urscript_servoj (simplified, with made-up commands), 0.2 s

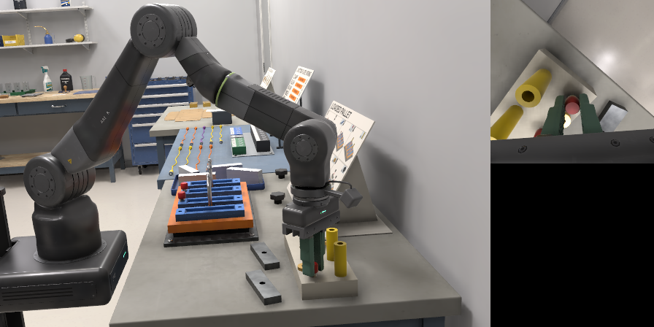R joints 25 52 64 0 64 20, 588 -314 53, 0 0 -100, -70 -71 0, 19. Torso joints 455. Base. Camera 449 -1183 454, 3 97 -23, 100 -4 -6
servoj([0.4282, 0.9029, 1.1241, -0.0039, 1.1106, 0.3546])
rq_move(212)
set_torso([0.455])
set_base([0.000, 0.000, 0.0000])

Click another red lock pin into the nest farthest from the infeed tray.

servoj([0.4292, 0.8837, 1.1144, -0.0022, 1.1400, 0.3528])
rq_move(235)
set_base([0.000, 0.000, 0.0004])
